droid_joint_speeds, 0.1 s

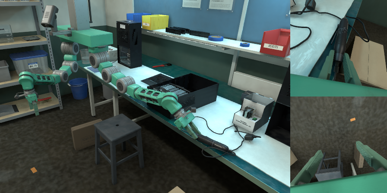R joints -34 15 51 48 119 149 153, 470 78 700, 0 0 -100, 0 -100 0, 104. L joints 90 60 7 32 155 57 -8, -30 1103 779, -13 76 -63, 99 10 -7, 26. Torso joints 37. Base. Camera 799 1557 1454, -62 -65 -44, -72 69 1

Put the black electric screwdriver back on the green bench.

[0.01, 0.00, 0.01, 0.00, 0.00, 0.00, -0.01, 0.00, -0.11, -0.20, 0.13, 0.15, -0.51, 0.14, 0.04, 1.00, 0.000, 0.000, 0.000, 0.00]
